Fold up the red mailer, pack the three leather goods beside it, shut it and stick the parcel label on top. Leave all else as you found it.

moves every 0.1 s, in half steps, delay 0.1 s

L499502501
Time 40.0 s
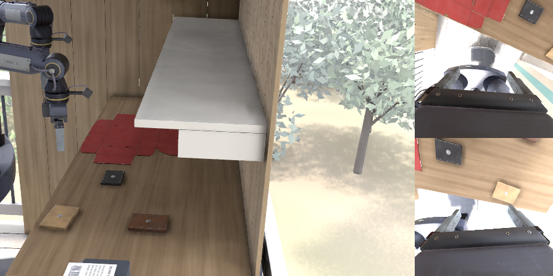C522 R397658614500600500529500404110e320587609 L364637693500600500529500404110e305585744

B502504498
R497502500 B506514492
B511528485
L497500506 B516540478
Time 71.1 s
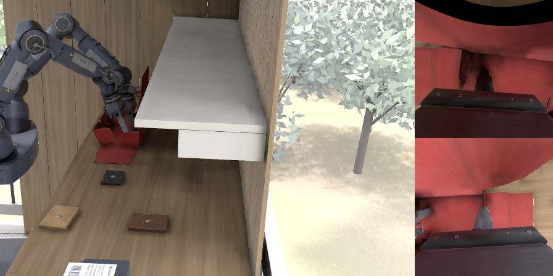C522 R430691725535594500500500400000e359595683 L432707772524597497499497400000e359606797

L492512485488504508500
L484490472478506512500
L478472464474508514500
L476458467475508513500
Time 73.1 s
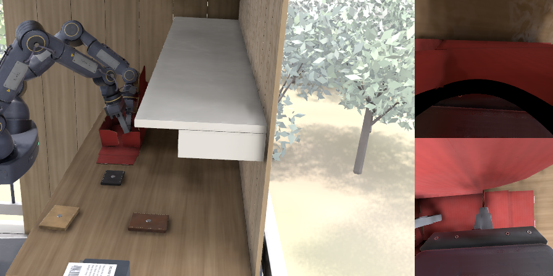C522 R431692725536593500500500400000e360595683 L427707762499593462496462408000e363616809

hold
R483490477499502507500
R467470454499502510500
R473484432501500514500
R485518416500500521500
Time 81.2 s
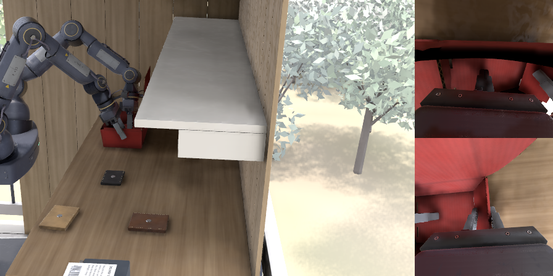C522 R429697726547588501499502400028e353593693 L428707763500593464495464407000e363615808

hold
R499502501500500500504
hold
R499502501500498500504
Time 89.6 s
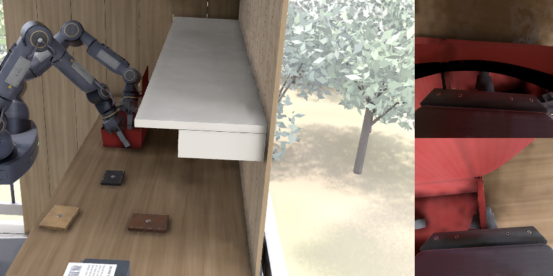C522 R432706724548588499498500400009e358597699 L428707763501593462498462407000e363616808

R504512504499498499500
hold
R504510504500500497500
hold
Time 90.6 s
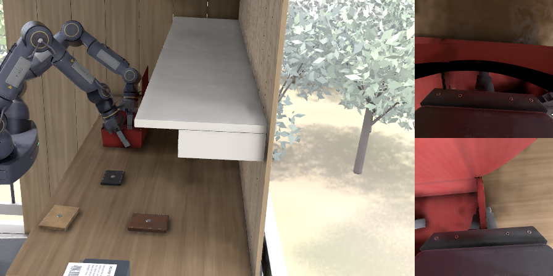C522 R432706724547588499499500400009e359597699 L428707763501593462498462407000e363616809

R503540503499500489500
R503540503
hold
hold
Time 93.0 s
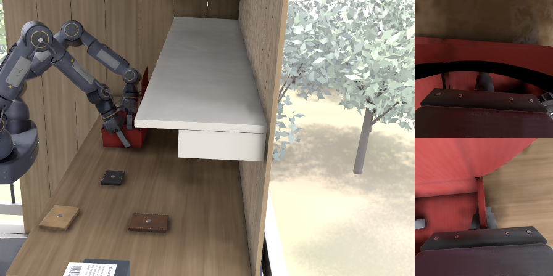C522 R432706724548588499499500400009e359597699 L428707763501592462498462408000e363616809

hold
hold
hold
R503532503498500493504 L493496496500500503500
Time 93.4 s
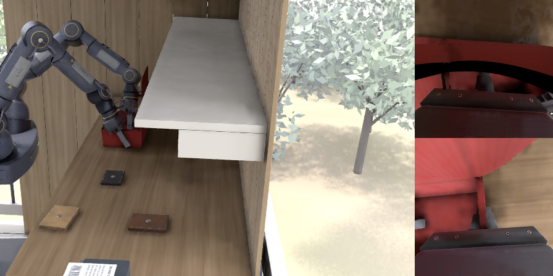C522 R432706724548588499499500400009e359597699 L428707763501592462498462408000e363616809

R504522504498500496500 L494454503508500500500
R506518503 L497420519514498496500
R506518503500500494500 L500410535521498495500
L501430555521498495500
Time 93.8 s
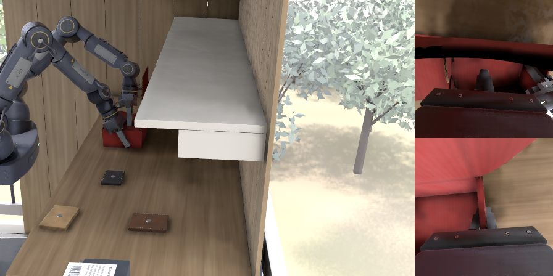C522 R432706725547588499499499400009e359597698 L427695766503596471499471404000e356607805

L502454575521498495500
L503484589515500498500
L505510593507500501500
L500528595506500503500
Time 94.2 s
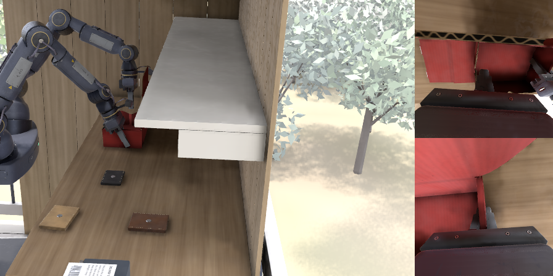C522 R432706725547588499500500400009e359597698 L428687783506599484498484401000e352605808

L493536591509500505500
L492540592512500505500
L493540594512500505500
R506518500 L492540592512500505500
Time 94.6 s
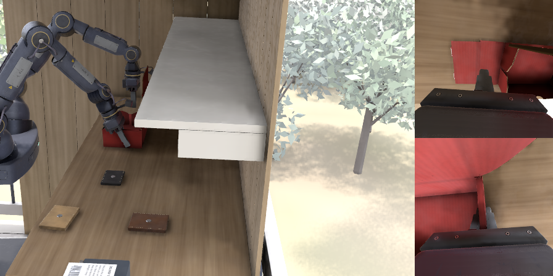C522 R432706725546589500500500400009e359597698 L427694803502600491499491400000e353608812

L493540588510500504500
L494554570509500502500
L494564554507500501500
L497548527504500501500
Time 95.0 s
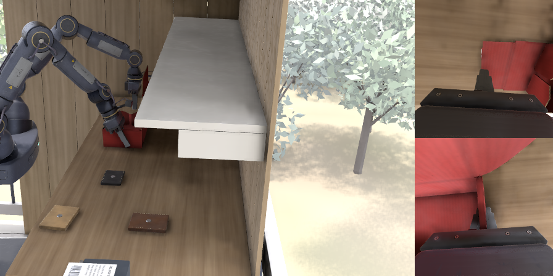C522 R432706725546589500500500400009e359597698 L426704821500600497499497400000e356613817

L499526507
L499510489
L499508480
L499502477
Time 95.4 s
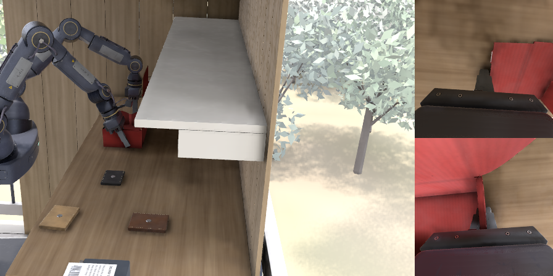C522 R432706725546589500500500400009e359597698 L426708823500600500500499400000e357614816

L501494482
L499482486
L501472482
L499464475
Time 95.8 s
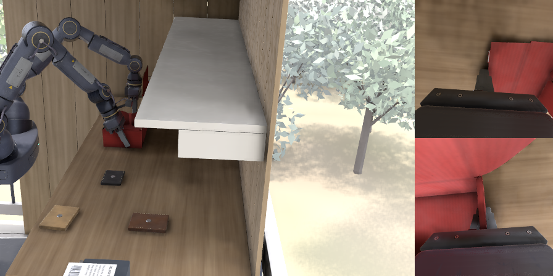C522 R432706725546589500500500400009e359597698 L425706822499600500500500400000e356612815

L500458467
L499460456
L500462446497502500540
L500470435496502502540
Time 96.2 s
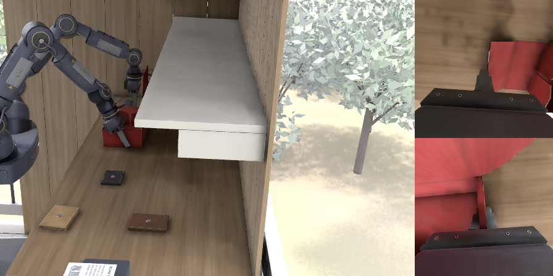C522 R432706725546589500500500400009e359597698 L426696817500600500500500400000e353608812

L498482431496502502540e498490487
L499496445497502500540
L498502463497500500540
L499514472499500501537
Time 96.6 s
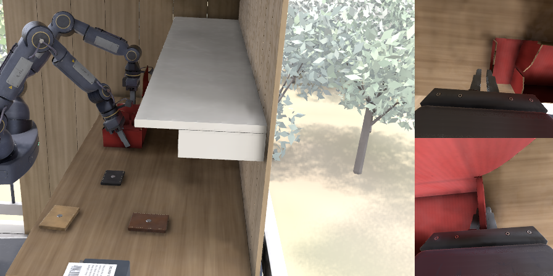C522 R432706725546589500500500400009e359597698 L425692805500600499499499400026e353606810

L499524477
L499530480497500500500
L499534480493500499500
L499538480492502500500
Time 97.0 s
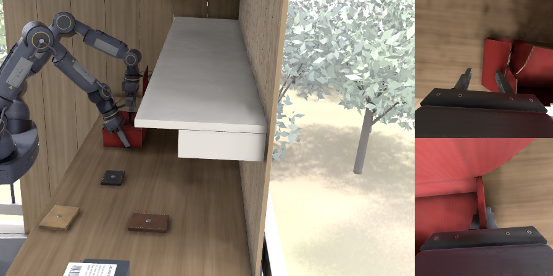C522 R432706725546589500500500400009e359597698 L425697801499600497499497400056e355608809

L498542482492502500500
L498542487492500500500
L498538493494500500500
L500524497497500500500
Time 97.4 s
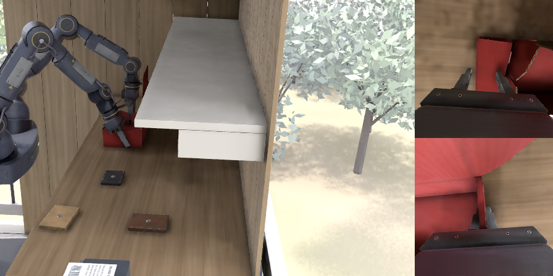C522 R432706725546589500500500400009e359597698 L425706797499600491499491400056e358611811

hold
hold
L497508492501498501500
L495510482500498500500
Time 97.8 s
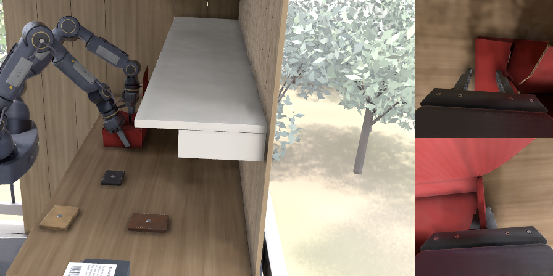C522 R432706725546589500500500400009e359597698 L425707797499599490499490401056e358611811

L493504481486498501500
L494494486472500501500
L497488494463500502500
L498484496460500502500
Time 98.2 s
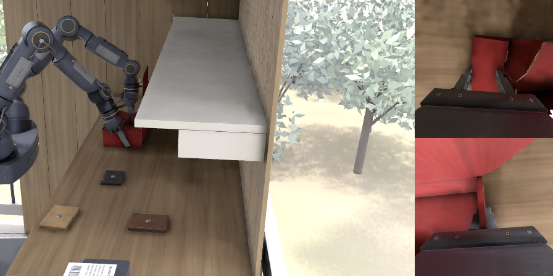C522 R432706725546589500500500400009e359597698 L425706795500598478500478402056e356613816

L498482496462500500500
L498482496462500500500
L498482496465500500500
L500480492466500499500
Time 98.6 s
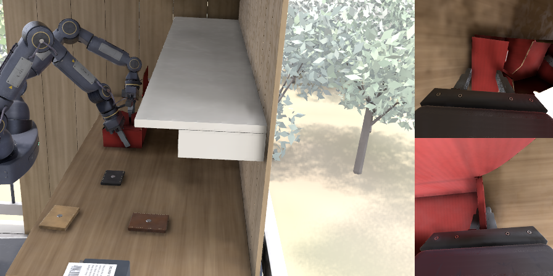C522 R432706725546589500500500400009e359597698 L425703796499588452500452412056e354619825

L499470483465500500500
L500460473467500500500
L500456462484496494500
L499462456502492489495
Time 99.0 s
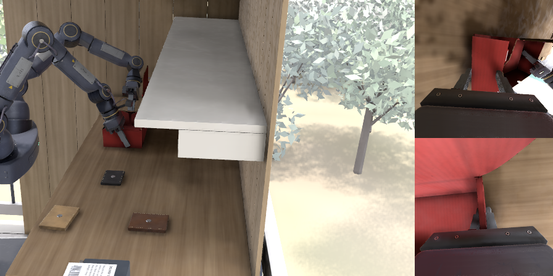C522 R432706725546589500500500400009e359597698 L425696793501575434501434425056e352620829

L499470450513490485500
L499480448522490485494
L500492449528492487495
L500500452525492490500
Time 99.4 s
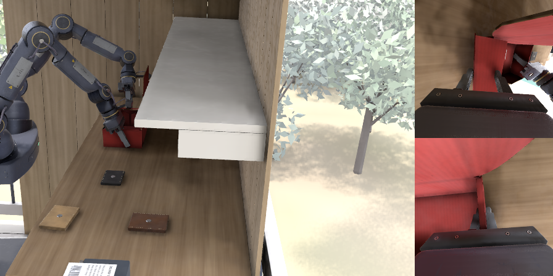C522 R432706725546589500500500400009e359597698 L424690783513582444500444417046e346609822

L500502470514496494500
hold
L500500500500500500500
hold
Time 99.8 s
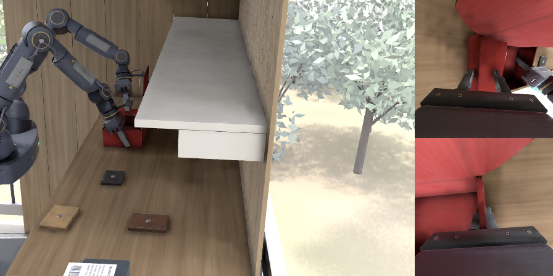C522 R432706725546589500500500400009e359597698 L425690778518586453500452412046e345606819

L500502497501500499493
L501508499513498495500
L506514500525496490500
L506518500531494487500
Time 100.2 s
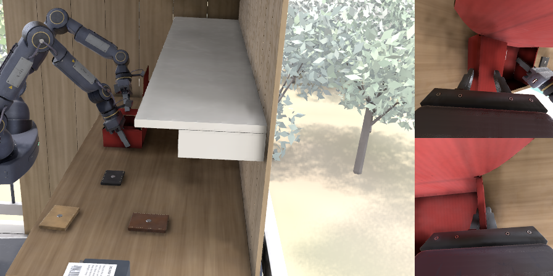C522 R432706725546589500500500400009e359597698 L425691778521589459500458409043e345603816

L507518498529494486493
L510522501528496484500
L513524498527496482500
L513526501527496479500
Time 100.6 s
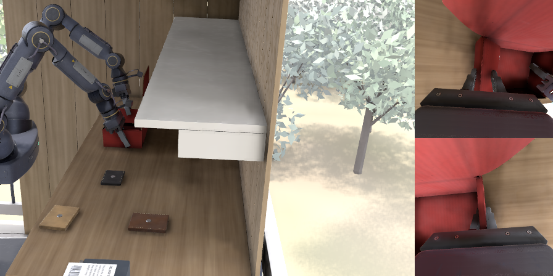C522 R432706725546589499499500400009e359597698 L427694778532593480500479402033e344599807

L512524505524498479493
L510518507518500486500
L507514504510500492493
L506514508507498495500
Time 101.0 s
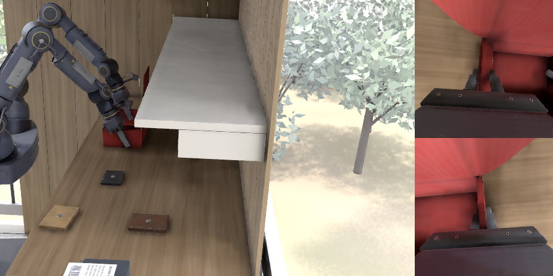C522 R432706725546589499499500400009e359597698 L429698779544590495499495400023e345596799

L506514508507500495500
L507514507
hold
hold
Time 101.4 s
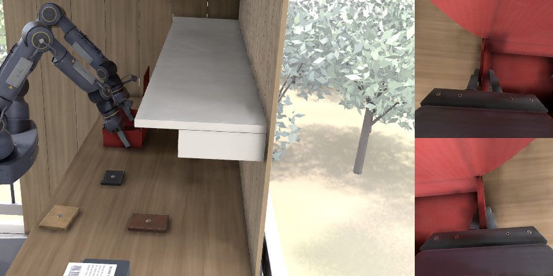C522 R432706725546589499499500400009e359597698 L429699780546589498499498400020e345596797

hold
hold
hold
L507520507501498501497
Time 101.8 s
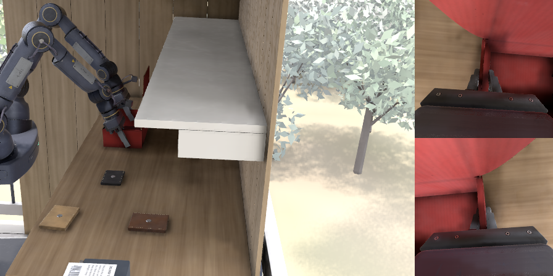C522 R432706725546589499499500400009e359597698 L429699780546589498499498400020e346596797

L513530509
L516534509
L513532509501498499493
L510526509
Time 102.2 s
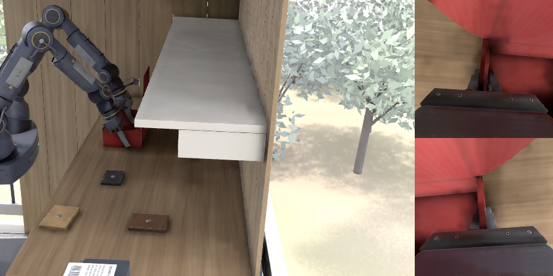C522 R432706725546589499498500400009e359597698 L432703780546589498499498400015e350598796

L506520508501500501494
L505516510
L505514507500500500497
hold
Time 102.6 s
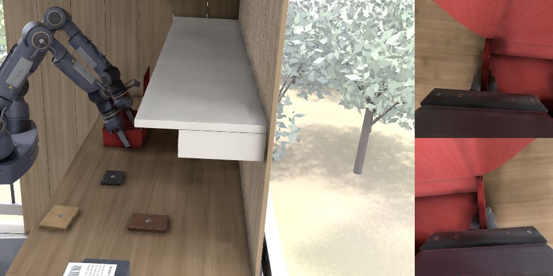C522 R432706725546589499498500400009e359597698 L432704781546589498499499400009e350599796

L505514507500498500497
hold
L505514507497500500497
hold
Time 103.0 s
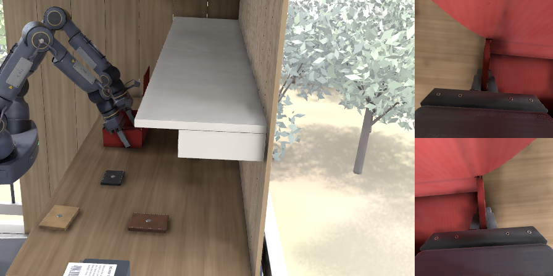C522 R432706725546589499498500400009e359597698 L432704781547589499499500400008e351599795

hold
L504518504
L504522504499498499500
L504526504497498497500
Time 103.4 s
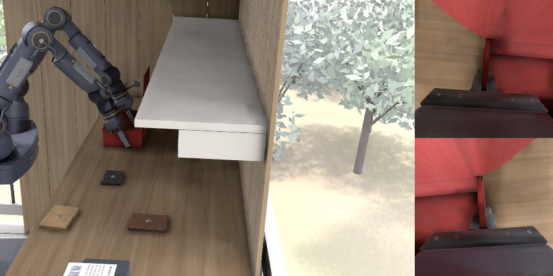C522 R432706725546589499498500400009e360597698 L432704781547588499499500400008e351599795

L506530503
L504534501498500496500
L504538501
L504542501497500497508
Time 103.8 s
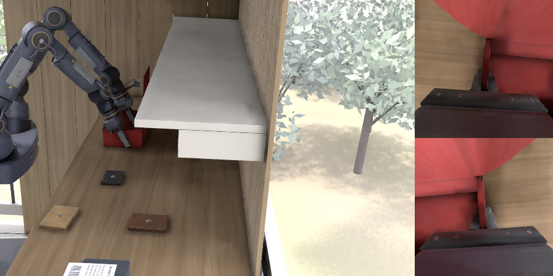C522 R432706725546589499498500400009e360597698 L433704781548588499499500400009e351599794

L504548501498500496500
L501552501498500496500
L501556501498498496500
L501550501498500496508
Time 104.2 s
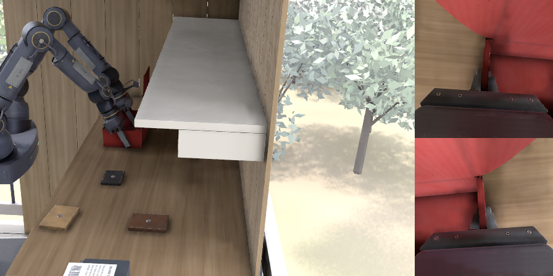C522 R432706725546589499498500400009e360597698 L433706781549587500499500400010e351599793

L501548501497500494500
hold
hold
hold
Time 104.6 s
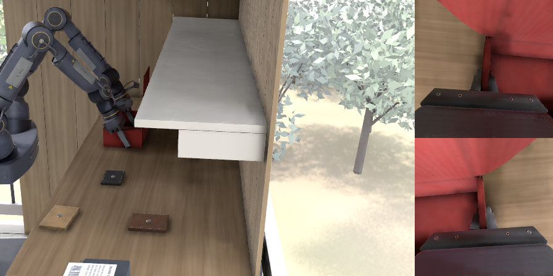C522 R432706725546589499499500400009e360597698 L433706781549587499499499400010e351599794

hold
hold
R501510501498500496521 L500528500497500497520
R500502500499500499500e500498494 L499510499497500500500
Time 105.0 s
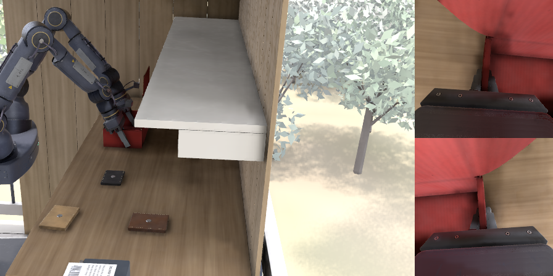C522 R432706725546589499499499400009e359597698 L432706781548588499499499400010e351599795

R497500500500500500500e501498493 L500506497
R496492499 L499498499
R483460501 L486466501
R472424499 L470428503500500497500
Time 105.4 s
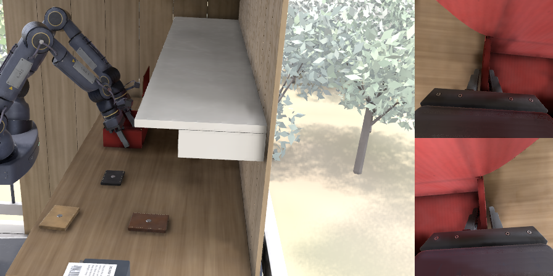C522 R431704725545589499499499400030e357595695 L432705781547588498499499400030e348598796

R463408491499500501500 L462406509500500500500
R465416479500500506540 L466414520500502506510
R478438453502506513540 L474432541502506515500
R488464427504514517540 L482450556504514520500
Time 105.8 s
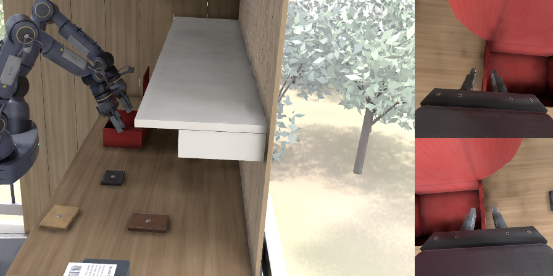C522 R424685722543590499498500400051e347588681 L424686784544590498498499400040e333592802

R499490421505532515531 L488470546505532515500
R501506428508548512500 L489482527506548505500
R504516428508554510500 L488486525507556501500
R506518425509556508500 L487486523508558500500
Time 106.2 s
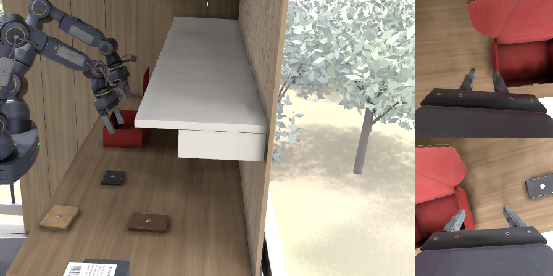C522 R424683705532595494471503404090e347588675 L422679793535593492471502404040e330593809

R506518425509556508500 L488488522507556501500
R503518425506554508500 L488486522507556501500
R504518428506554508500 L486486522508556500500
R505518426509554508500 L486486522508556500500
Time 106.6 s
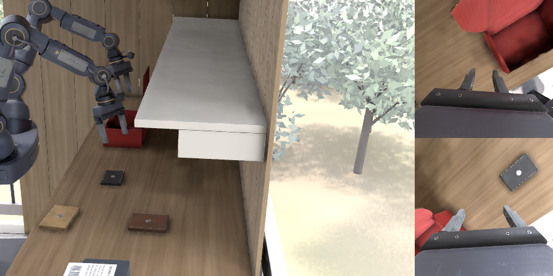C522 R425687689521597488434505425090e350590674 L419675798529594483433507426040e328594814

R503518425509554508500 L487486523507556501500
R505516423507554507500 L487486523507556501500
R505516426507554507500 L487486523507556501500
R504518428508554510500 L487486520506556500500e508514521
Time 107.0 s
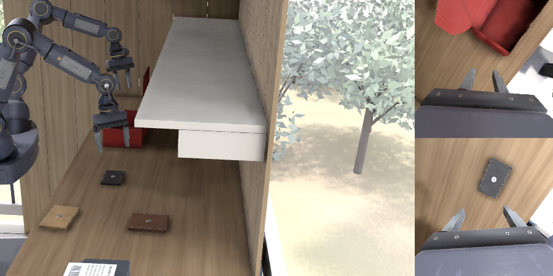C522 R427690672510599488409504459090e355592672 L417671804520595478409510461040e329597817

R505518429508552510500 L487486523507556498500
R504514439506544505500 L488488522508550500500
R501508457503530503500 L492492512504532501500
R499506480501514501500
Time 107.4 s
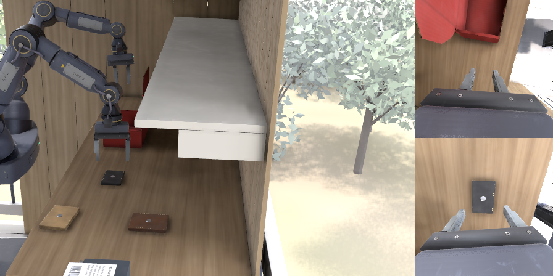C522 R428693658501600491400500495090e360595670 L414668808511597476401511499040e331599820

hold
R499500499500500500500
hold
hold
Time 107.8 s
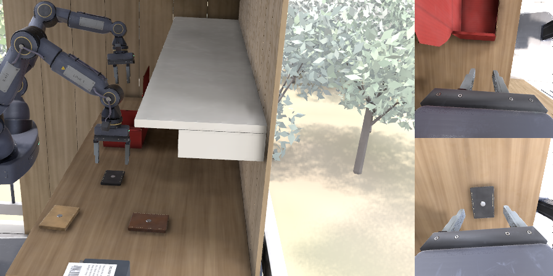C522 R428693656499600491400499499090e361596670 L414668808510597476401510501040e331599820

hold
hold
R497502500 L496500499
R496500499
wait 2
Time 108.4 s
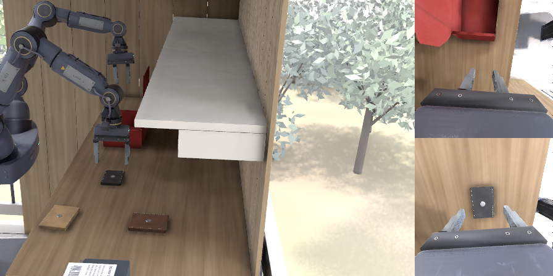C522 R428693656500600491400499498090e361596669 L414668808510597476401511501040e331599820

hold
R496540502500502500500
R492574503500504500500
R494570503
R497546500 L497500500
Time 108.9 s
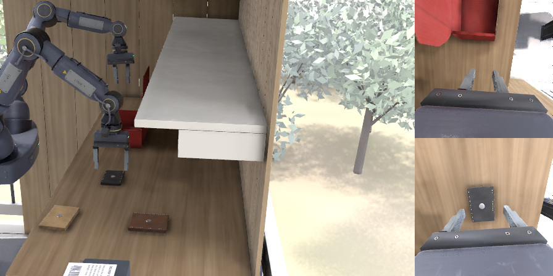C522 R427703657499600491400499500090e366599671 L414668808510597476401510501040e331599820

R497526500
hold
hold
R499500499500500500496
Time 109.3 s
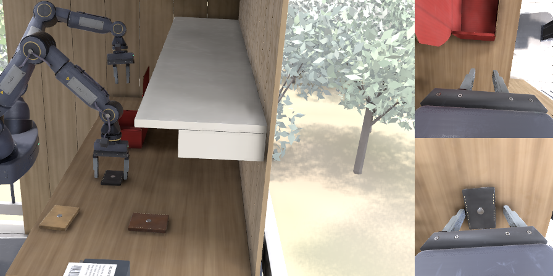C522 R427708657499600491400499500090e367600671 L414668808510597476401510501040e331599820

hold
hold
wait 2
R500500500501500499496
hold
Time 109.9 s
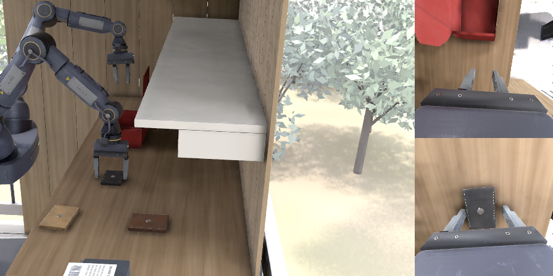C522 R427708657499600491400499500081e367600671 L414668808510597476401510501040e331599820

R497500500500500500496
hold
R497502500500500500496
hold
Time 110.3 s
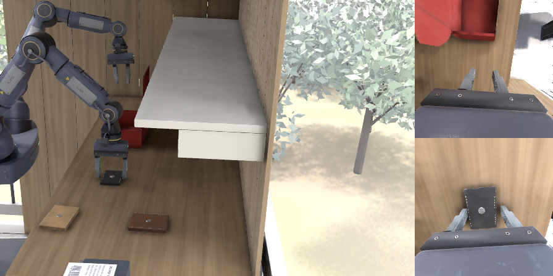C522 R427708657499600492400499500073e367600671 L414668808510597476401510501040e331599820

R499500499500500500496
hold
R499500499500500500496
hold
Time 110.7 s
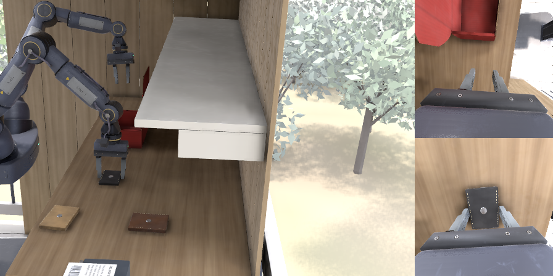C522 R427708657499600492400499500067e367600671 L414668808510597476401510501040e331599820

R499502501500500500496
hold
R499502499500500500496
R499502499
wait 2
R496458507
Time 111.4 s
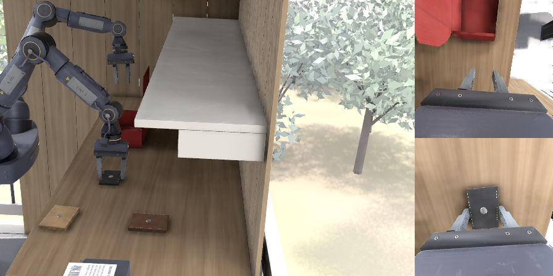C522 R427708657499600492400499500067e367600671 L414668808510597476401510501040e331599820

R495420517500498500500
R493428534500486500500
R490456550500472500500
R486472566500464500500
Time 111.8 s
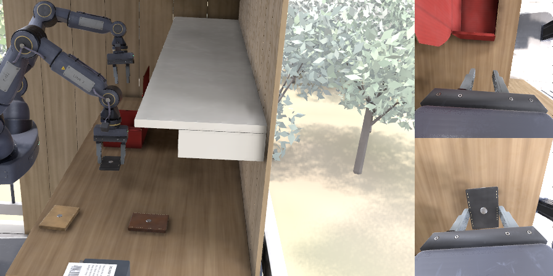C522 R426694664500600492401499489067e359594671 L414668808510597476401510501040e331599820

R485476573500464500500
R487478574500464500500
R485478576500464500500
R485478576500464500500
